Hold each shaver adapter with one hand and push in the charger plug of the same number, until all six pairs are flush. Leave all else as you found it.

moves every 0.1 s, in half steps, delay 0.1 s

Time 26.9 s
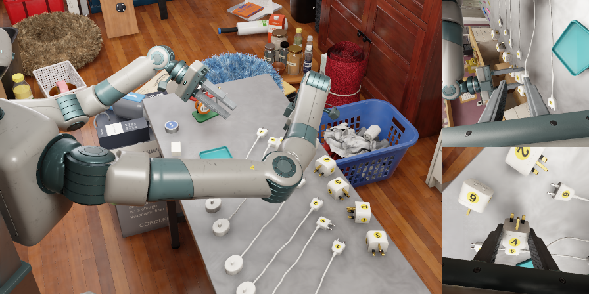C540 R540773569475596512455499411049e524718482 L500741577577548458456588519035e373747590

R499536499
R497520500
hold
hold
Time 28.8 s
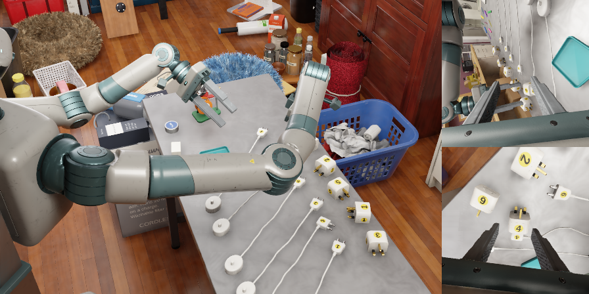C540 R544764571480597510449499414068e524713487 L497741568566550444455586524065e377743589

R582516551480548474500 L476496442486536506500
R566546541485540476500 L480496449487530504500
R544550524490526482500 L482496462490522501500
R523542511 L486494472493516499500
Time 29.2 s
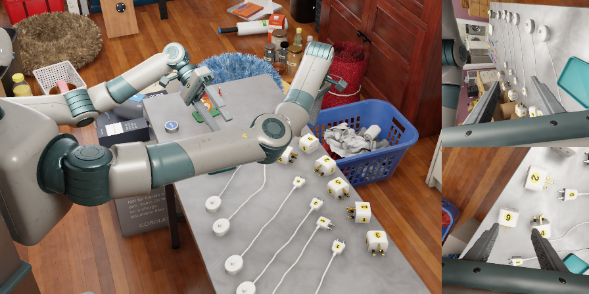C540 R558762580494600502428497431068e518707505 L494741559550546427458587526065e383740586

R506528503 L490494484
L494496491497504500500
hold
hold
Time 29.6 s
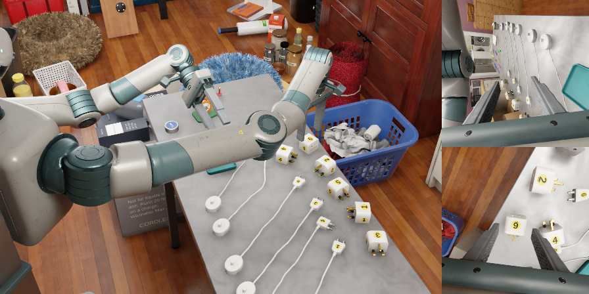C540 R561768582499600500424499435068e516708509 L493741555545543422461588526065e385739584

hold
hold
R497508497
R499518496500502500500
R499534496
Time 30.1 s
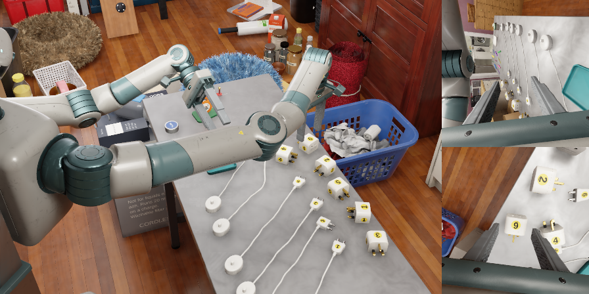C540 R561769582499600500424500435068e516709509 L493741555545543422460588526065e385739584

R499544499 L497498500
R496546499
R496538499
R496526499
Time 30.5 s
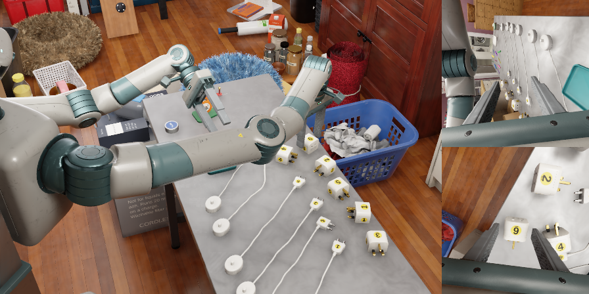C540 R561776582499600500423499436068e516712509 L493741555545543422460588526065e385739584

R496514499
hold
hold
hold
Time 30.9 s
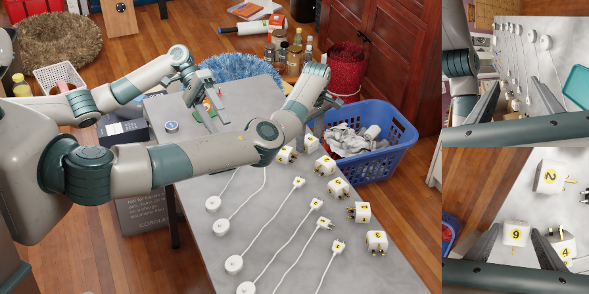C540 R561780582499600500423500436068e515714509 L493741555545543422460588526065e385739584

R497496497501500499469
R497498497
hold
hold
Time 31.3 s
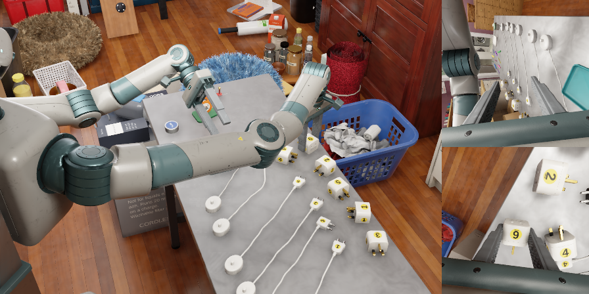C540 R561780581500600501423500436049e516714508 L493741555545543422460588526065e385739584

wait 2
R496486499
R496468499
R493432496
R483404491501500504500e510456493
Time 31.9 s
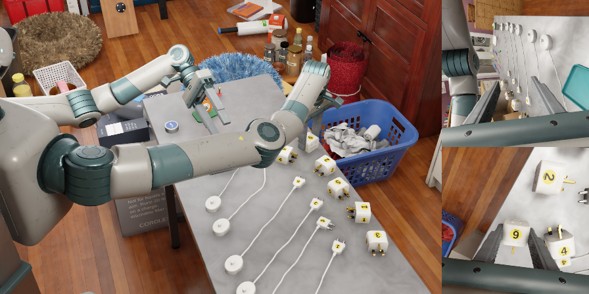C540 R561778581500600501423500436049e516714508 L493741555545543422460588526065e385739584

R455386474506502509500
R424388454508504514500
R396398434511506520500
R380412424513506527500
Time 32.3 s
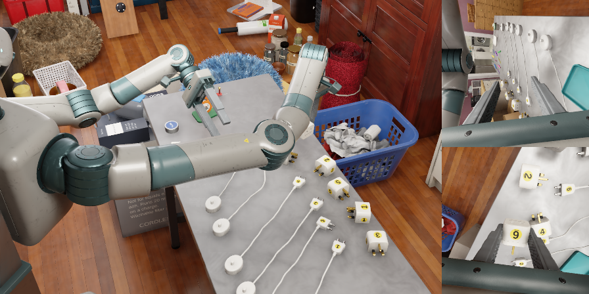C540 R553760577496600504422500437049e520708500 L493741555545543422460588526065e385739584

R370426420513506530500e525512386
R365442417514506531500e520510381
R360464416514506531500
R359484414514506531500
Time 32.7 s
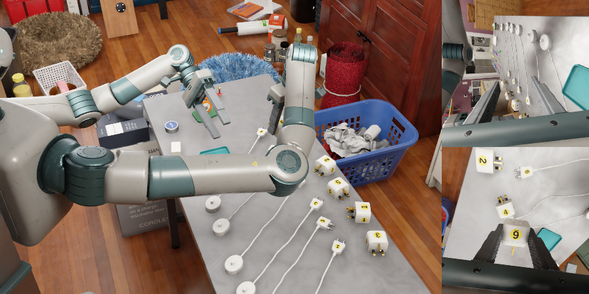C540 R532748563482597514420493440049e526710478 L493741555545543422460588526065e385739584

R362502417514506531500
R373512423513506530500
R391514436511506526500
R413510449508504520500
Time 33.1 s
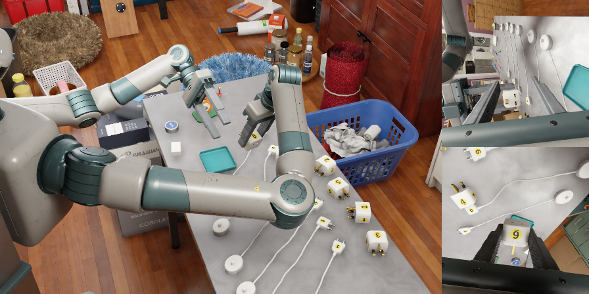C540 R510748549467592522420485442049e527712456 L493741555545543422460588526065e385739584

R437508464507502516500
R458504477503502511500
R476502487501500507500
hold
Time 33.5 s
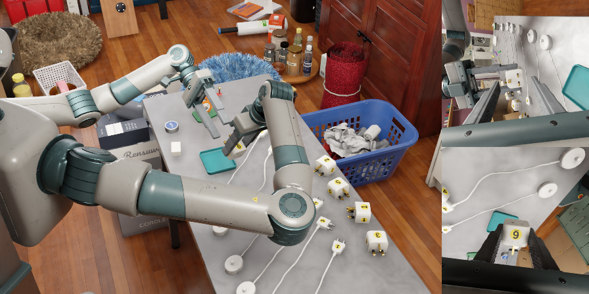C540 R499750543460588526420481443049e526710443 L493741555545543422460588526065e385739584

hold
hold
L501502487
L509508477501500501500
L519518459
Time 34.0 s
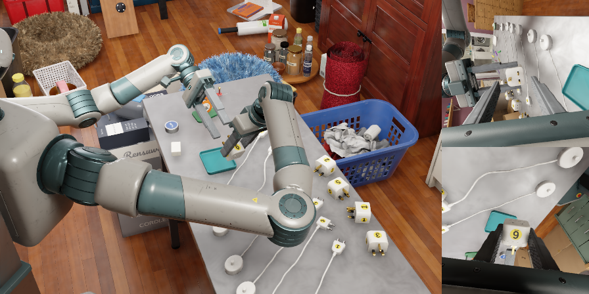C540 R499750543459587526421480443049e526710443 L493741555545543422460588526065e385739584

L524524451
L527528445
L524526448
L521522456500498500500e516502479
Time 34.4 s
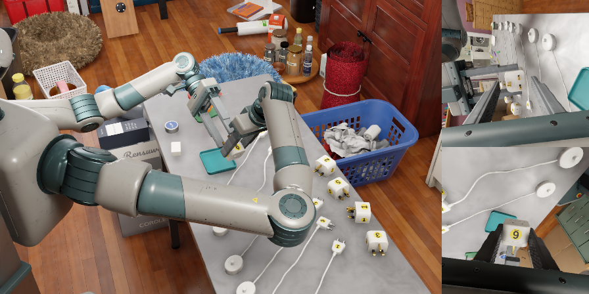C540 R499750543459587526421480443049e526710443 L497745547544544422460588526065e388741579

L516516465e510496490
L511510475e506490500
L504506484e504490504
L501502493
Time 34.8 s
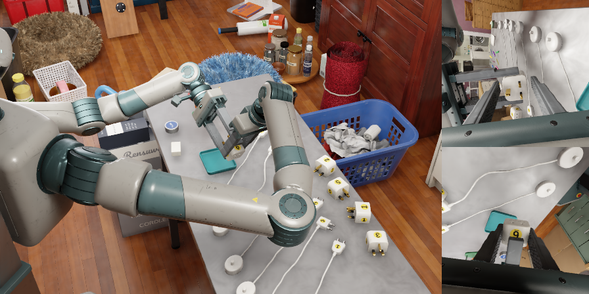C540 R499750543459587526421480443049e526710443 L501749540545544422459588526065e390741577

hold
hold
L496496499500500500467
L497498497
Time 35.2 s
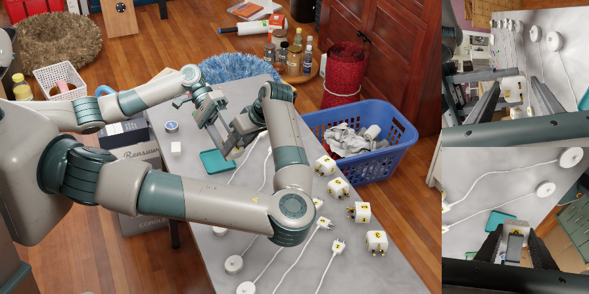C540 R499750543459587526421480443049e526710443 L501749540545544422459588526065e390741578

hold
hold
hold
hold
R497498500500500500519
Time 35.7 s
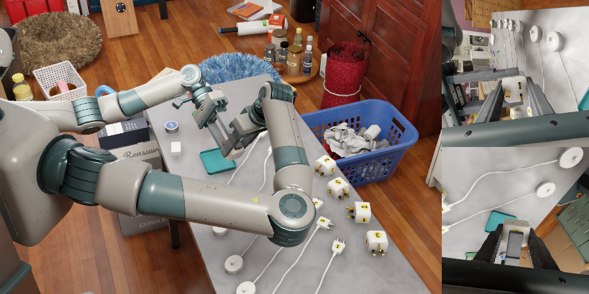C540 R499750543459587526421480443049e526710443 L501749540545544422459588526044e390741578

hold
hold
hold
R500492497
R506480494
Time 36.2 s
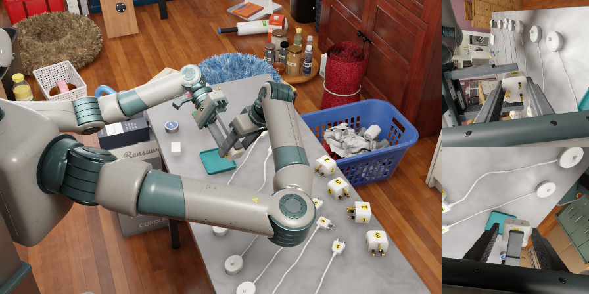C540 R499750543459587526421480443068e526710443 L502749539545544422459588526044e390741578

R518458487499502499500
R534434480499506499500
R558428476493522493500
R585442481486544489500
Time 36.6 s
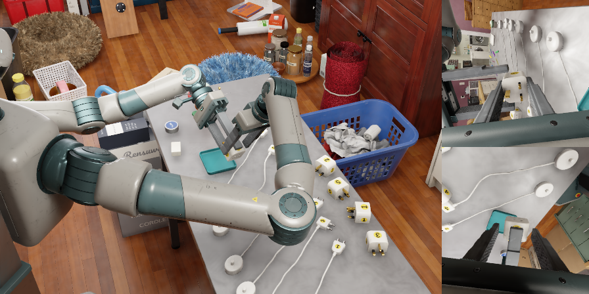C540 R502745541460588526420480444068e526708442 L502749540545544422459588526044e390741578

R599470489480564483479
R605498498479576482500
R602524500483580480500
R600546502489582480500
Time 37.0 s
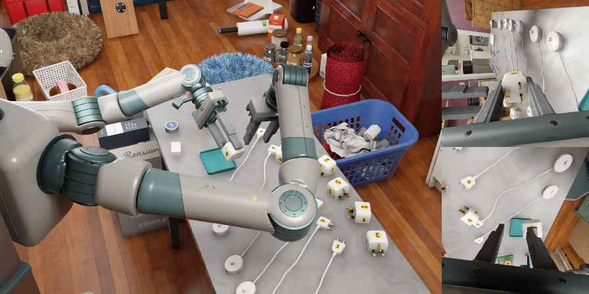C540 R518738539475593528405483474047e526704441 L501749539545544422459588526044e390741578

R600570502493584479500
R600592502497584480500
R593608500503578480500
R583612502506568483500e496514487
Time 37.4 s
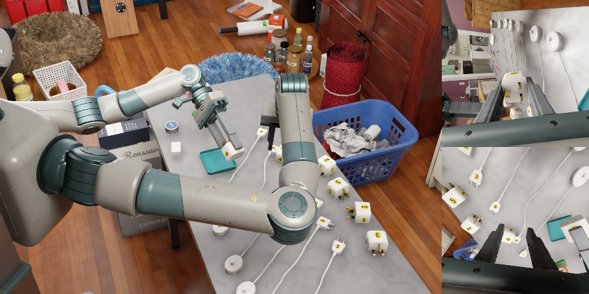C540 R536749540500596528403493524047e526705439 L501749539545544422459588526044e390741578

R562606500507552484500e496516490
R537592500506532492500e496520493
R516572499503514494500
R501550499
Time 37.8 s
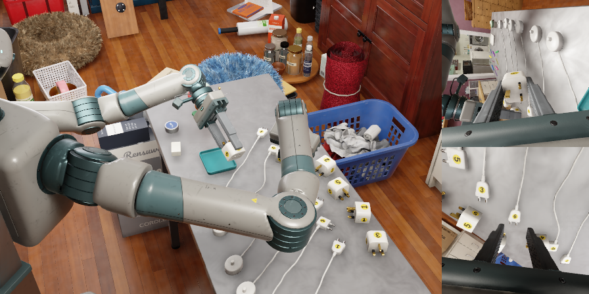C540 R548767540518594528416499555047e525708437 L502749540545544422459588526044e390741578

R497530500
R497512500501500499500
R497502500
hold
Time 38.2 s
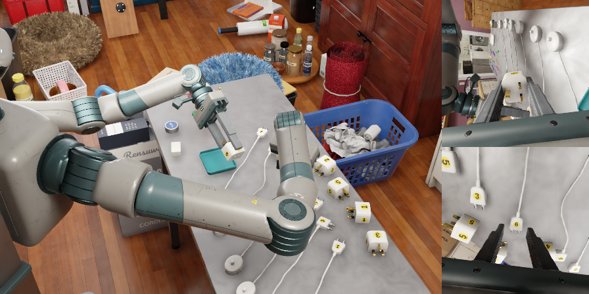C540 R549774540519594528417500556047e524710437 L502749540545544422459588526044e390741578

hold
R497504500
R497510500500502500500
R497520500
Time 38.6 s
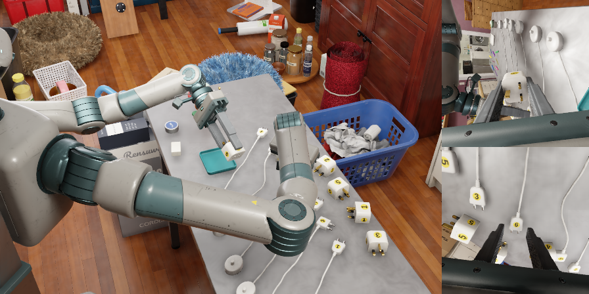C540 R549775540519594529417500556047e524710437 L501749540545544422459588526044e390741578

R497524500
R497526500
R497520500
R497514500
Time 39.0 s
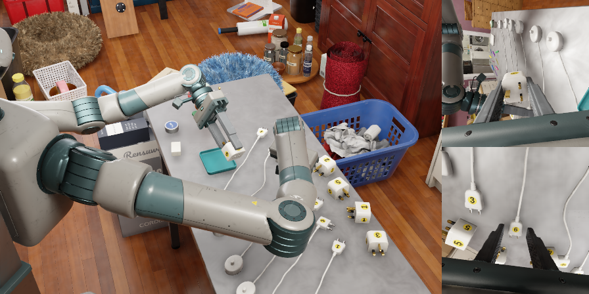C540 R549779541519594528418500557047e524711437 L502749540545544422459588526044e390741578

R499506499
R499502499
hold
hold
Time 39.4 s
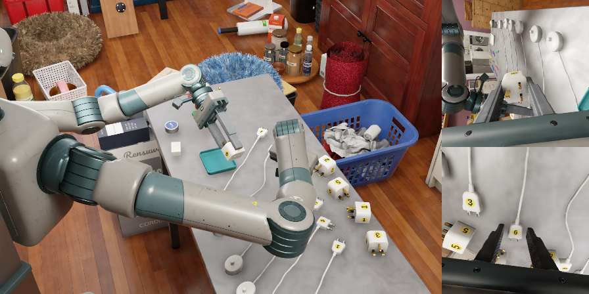C540 R549781541519594528418500557047e524712437 L502749540545544422459588526044e390741578

R497498500500500500472
hold
hold
hold
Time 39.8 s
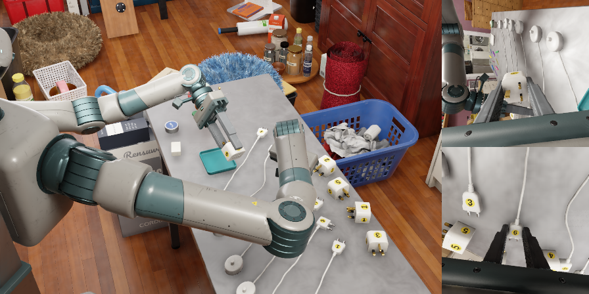C540 R549781541519594528418500557031e524712437 L501749539545544422459588526044e390741578

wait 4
R497498500
hold
hold
R496486499
R493470496
R490438490500498500500
R482412484500492503500
R459392479503474508500
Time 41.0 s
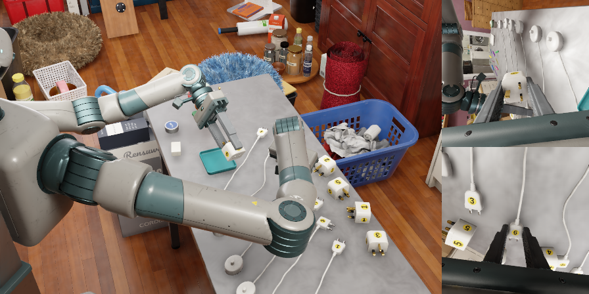C540 R548777540519594528418500557031e524710436 L502749540545544422459588526044e390741578

R438388471506452517500
R421400471511434523500
R415418471517426523500
R412442474523424523500
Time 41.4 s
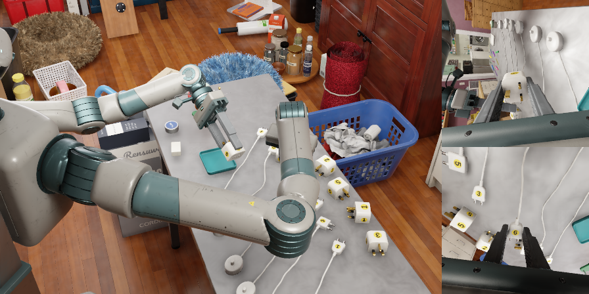C540 R540760536505594534407492537031e523702429 L501749539545544422459588526044e390741578

R412462474530424521500
R414482473535424521500
R417500473541428519500
R420512476544434516500
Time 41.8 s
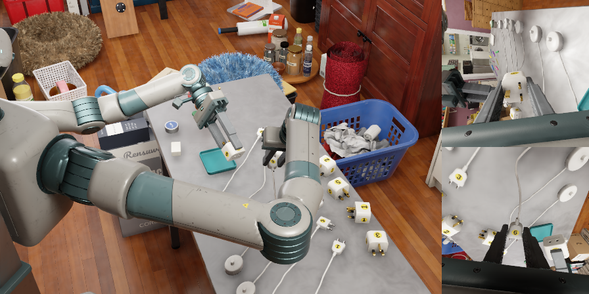C540 R525752531476587543403478490031e520694420 L501749540545544422459588526044e390741578

R424518480544442513500
R432512494538456510500
R443502508528468506500
R460492517517482503500
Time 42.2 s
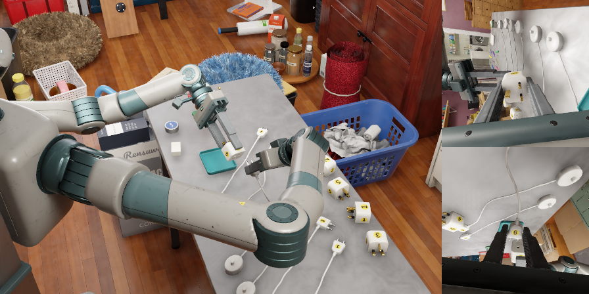C540 R513754528454574549414477454031e518690415 L501749539545544422459588526044e390741578

R473490518
R484490513
hold
hold
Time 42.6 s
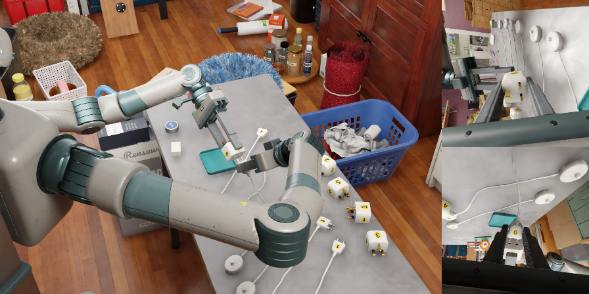C540 R507754531447567551420480443031e518691416 L502749540545544422459588526044e390741578

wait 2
R499496501
R497494503501498501500
R496492507
R493492510
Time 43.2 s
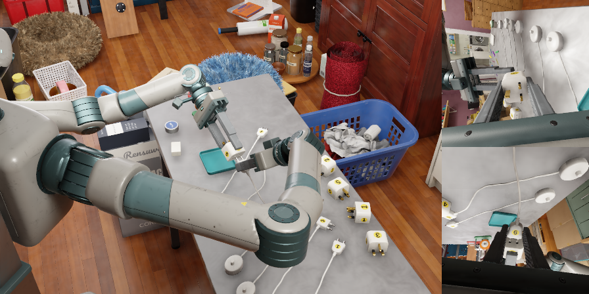C540 R507753531446567551420480443031e518692416 L501749539545544422459588526044e390741578

R490490510
R490490510
R489490511
R490490513 L497498497
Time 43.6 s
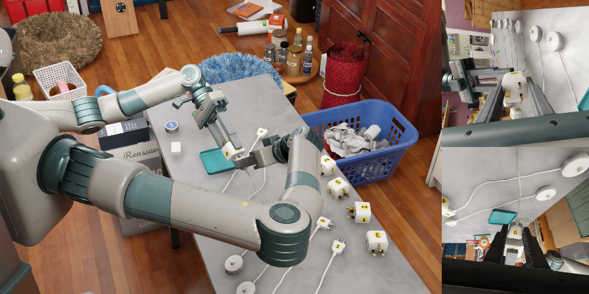C540 R506752533446567551421480442031e519693417 L502749540545544422459588526044e390741578

R490490513 L499500493
R490490513 L501502490
R490490513 L503502489
R487488515 L503502486
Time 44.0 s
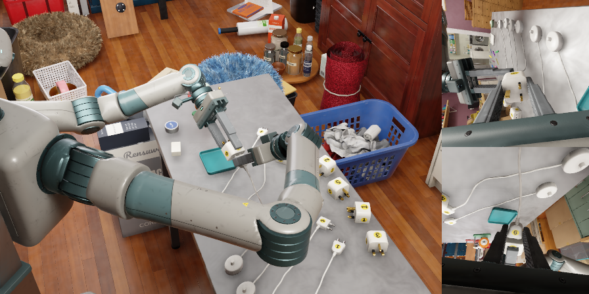C540 R505752534446567550421480442031e519694419 L501749540545544422459588526044e390741578

R486486517 L503504483
R484486518 L504504482
R486486520 L504504482
R497498497501500501500 L497498497
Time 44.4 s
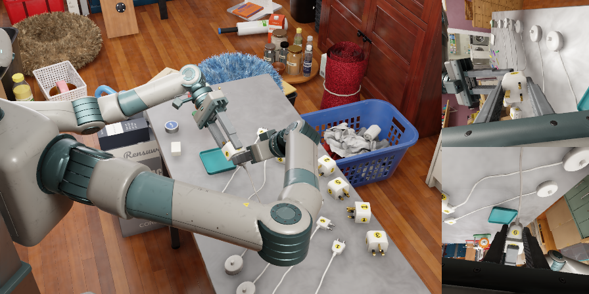C540 R504751535447568550421480442031e520695420 L502749540545544422459588525044e390741578

R497498497504500501500
hold
L497498497
hold
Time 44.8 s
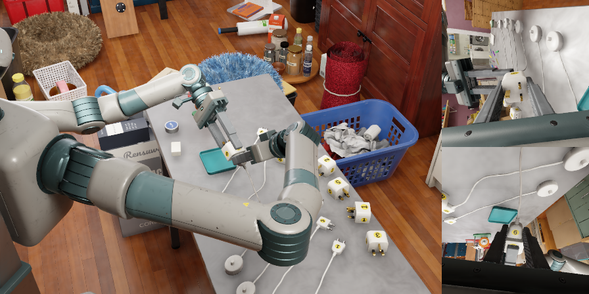C540 R504751535446568550421480442031e520695419 L502749540545544422459588526044e390741578

hold
R497496500501500501500 L496496499500500500519
hold
hold
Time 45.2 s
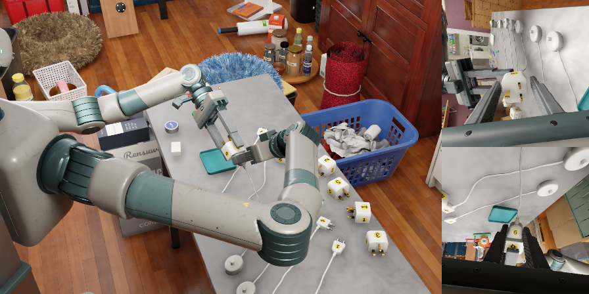C540 R504751535446567551421480442031e520695419 L501749540545544422459587526063e390741578

hold
L493494507
L482484524
R499500496 L469470548
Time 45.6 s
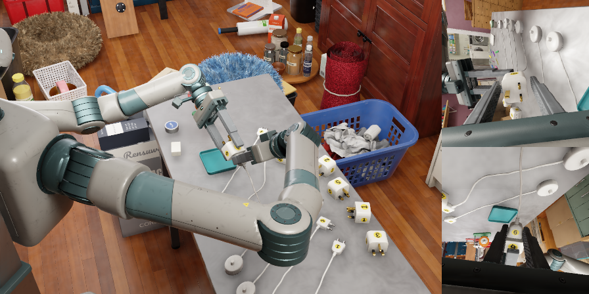C540 R504751535446567551421480442031e520695419 L501749540545544422459587526063e390741578

R504504487 L456456572
R518504482497504497500 L450450583
R547496479487514490500 L453452578
R578486485475524483500 L460460562
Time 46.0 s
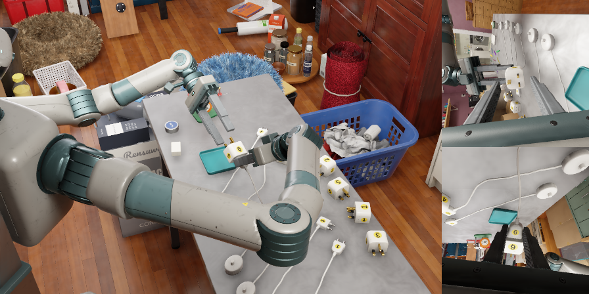C540 R507752533447568551420480443031e519694418 L494742552545544422459587526063e385739584

R602478498465536476500 L472474542
R617488510462546470500 L481482527
R624516518463552466500
R620548519466552466500
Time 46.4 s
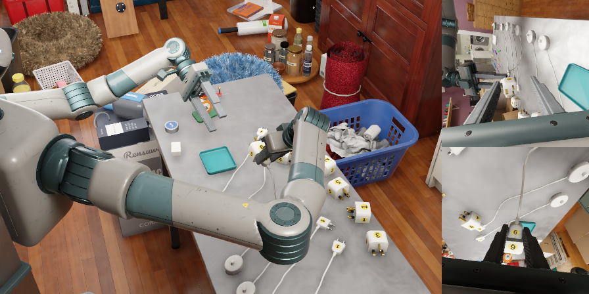C540 R524750533468583545408483466031e520695420 L490738560545544422459587526063e382736589

R605574517472546469500
R581584513480536474500
R551588509489524480500
R527582504494514489500
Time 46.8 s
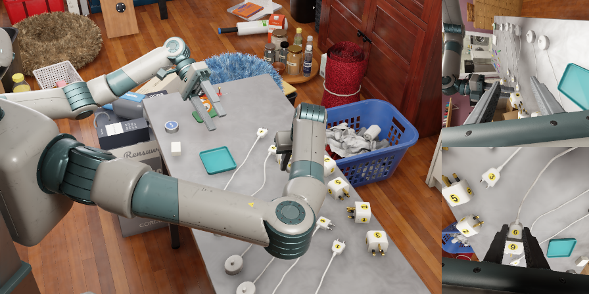C540 R542762536493593536400496492031e523703429 L490738560545544422459587526063e382735589

R508568503
R500552500
R497536500
R497522500
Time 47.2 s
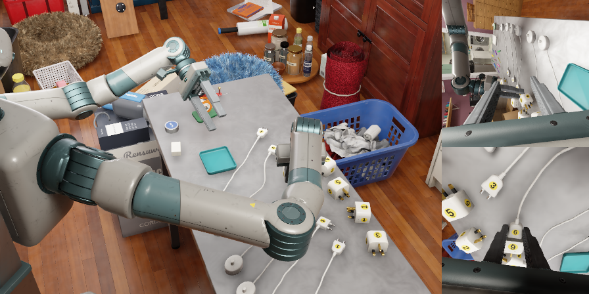C540 R544774537498594534400499497031e523706431 L490738560545544422459587526063e382735589

hold
hold
hold
R496498499500500500516 L496496499501500499474
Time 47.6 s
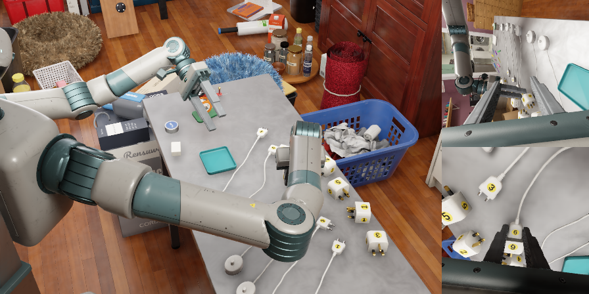C540 R544777537498594535400499497031e523707431 L490738560545544422459587526063e382735589

hold
L497498500
hold
R499492499
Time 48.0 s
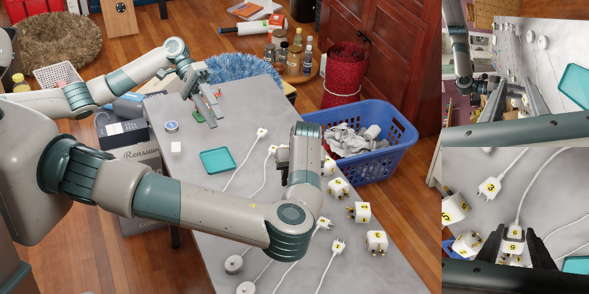C540 R544777537498594535400499497047e523707431 L490738560545544423459587526037e382736590

R499480499 L500498500503498500500
R497462506 L504498501508492500500
R491440523497504500500 L511498506517486497500
R483434551492510503500 L517500511524478496500
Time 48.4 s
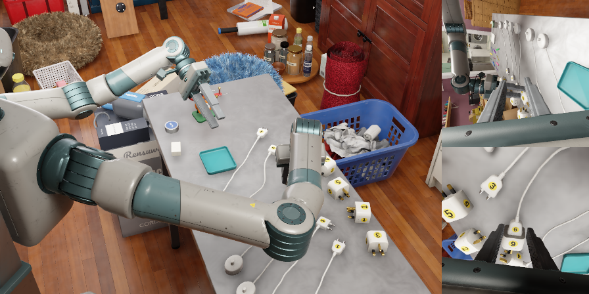C540 R544773537498594535400499497047e523707431 L490738560547546425459587528037e382735590

R471448588486520506500e521544623 L523500514531472494500
R463470619482526507500 L527500519534468495500
R458484637479530507500 L528500517534466492500
R457490641477530506500 L528498520534466489500
